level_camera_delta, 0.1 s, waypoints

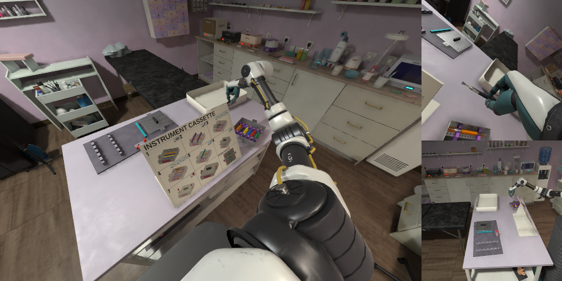R 115 404 688, -8 99 8, -70 -11 70, 0, tips 15 36 124, 16 56 126, 7 45 65, -10 41 57, -22 41 52. Base. Head -40 45. Camera 624, 1 73 69, 100 -1 0

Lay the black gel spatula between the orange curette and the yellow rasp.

R520530500t500506498i501494498m500500500r500500501l501499501 B500500500 E501500
